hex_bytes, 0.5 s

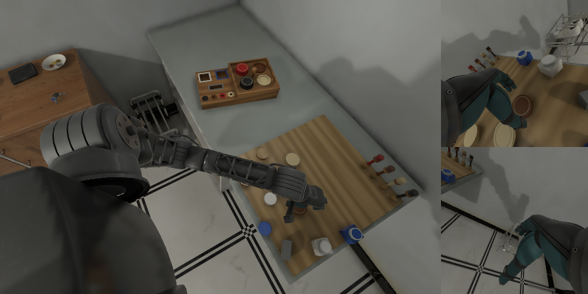R 342 573 -440, 0 100 0, 95 0 31, 96, tips 15 -12 123, 21 106 124, 4 106 125, -13 107 122. L 278 685 115, 0 100 0, -100 0 3, 75, tips 15 -2 124, 23 -92 125, 6 -92 125, -10 -40 66. Base. Head 72 64. Camera 1502, 0 90 44, 100 0 0

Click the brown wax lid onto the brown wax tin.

80080080080080080000080080080080080080080080080080080080080F80C9748008008004318017F58017FF80680080082480080080180F800800800800800
